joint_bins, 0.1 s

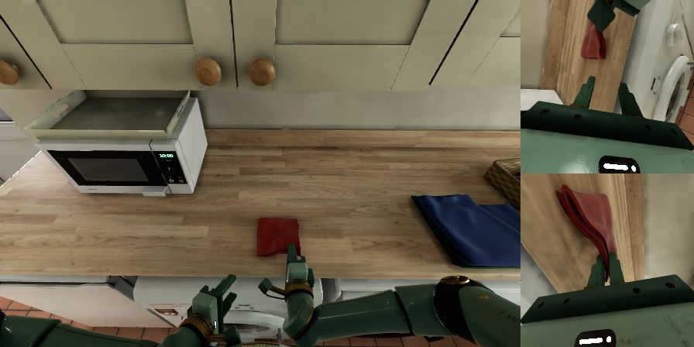R joints 36 23 -107 92 -10 -100 57, 388 -92 953, 94 0 -34, 34 0 94, 9. L joints 29 41 -104 118 -22 -75 40, 275 76 977, 75 -38 -53, -58 0 -82, 43. Torso joints 543. Base. Head 0 46. Camera 99 0 1582, 70 0 -72, 0 -100 0

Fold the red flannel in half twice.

124 126 127 120 120 126 135 12 128 128 128 128 128 128 128 99 128 128 128 128 128 128
